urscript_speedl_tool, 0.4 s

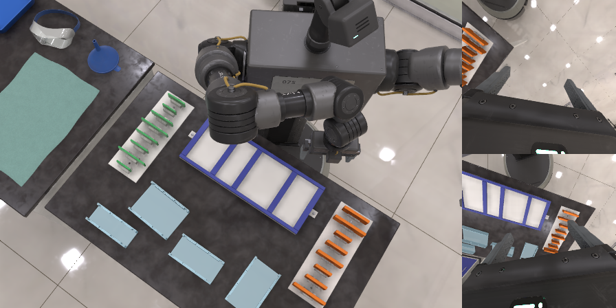R 262 1127 382, 0 100 1, 100 0 -6, 110. L 697 1179 265, 0 100 0, 100 0 -6, 110. Base. Camera 1454, 1 95 32, 100 -1 0

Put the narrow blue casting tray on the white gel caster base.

speedl(in_tool([0.002, -0.002, 0.000, 0.00, 0.00, 0.00]), a=5) # right
rq_move(0) # right
speedl(in_tool([0.000, -0.002, -0.001, 0.00, 0.00, 0.00]), a=5) # left
rq_move(0) # left
set_base([-0.002, 0.000, -0.253])
